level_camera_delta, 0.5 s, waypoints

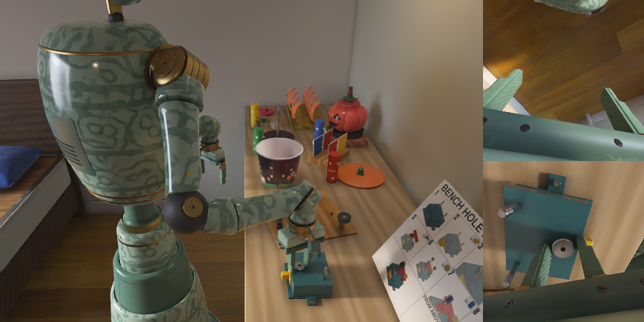R 133 713 732, 0 100 0, -91 0 -41, 37. L -135 742 1253, 0 100 0, -72 0 69, 110. Base. Camera 773, -1 48 88, 100 3 0

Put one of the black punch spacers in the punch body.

R498476516500500500494 L500500500 B500500500
